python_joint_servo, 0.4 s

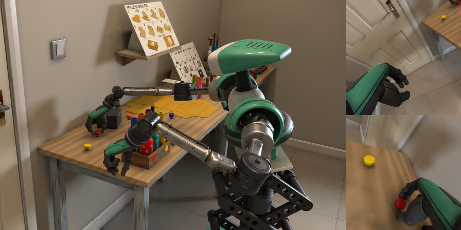R joints 84 39 -63 57 70 -55 -1, 735 -291 30, 0 0 -100, 97 26 0, 32, tips 15 23 125, 24 69 126, 6 70 125, -10 40 66, -21 39 60. L joints 68 77 -34 101 87 -74 -2, 552 379 192, 0 1 -100, -93 36 0, 13, tips 15 -33 124, 24 -61 125, 6 -61 125, -10 -40 66, -21 -40 59. Torso joints 152. Base. Camera 432 1471 822, -4 -93 -36, -100 2 5
right.servo_j([1.458, 0.684, -1.106, 1.002, 1.223, -0.958, -0.021])
right.gripper.move(0.032)
right.move_thumb(0.015, 0.023, 0.125)
right.move_index(0.024, 0.069, 0.126)
right.move_middle(0.006, 0.070, 0.125)
right.move_ring(-0.010, 0.040, 0.066)
right.move_little(-0.021, 0.039, 0.060)
left.servo_j([1.180, 1.345, -0.585, 1.760, 1.518, -1.297, -0.039])
left.gripper.move(0.013)
left.move_thumb(0.015, -0.033, 0.124)
left.move_index(0.024, -0.061, 0.125)
left.move_middle(0.006, -0.061, 0.125)
left.move_ring(-0.010, -0.040, 0.066)
left.move_little(-0.021, -0.040, 0.059)
torso.move(0.152)
base.move(0.000, 0.000, 0.000)

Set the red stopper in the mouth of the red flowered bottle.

right.servo_j([1.451, 0.679, -1.105, 0.993, 1.222, -0.949, -0.027])
right.gripper.move(0.022)
right.move_thumb(0.015, 0.025, 0.124)
right.move_index(0.024, 0.065, 0.125)
right.move_middle(0.006, 0.063, 0.125)
left.servo_j([1.181, 1.343, -0.586, 1.759, 1.516, -1.299, -0.039])
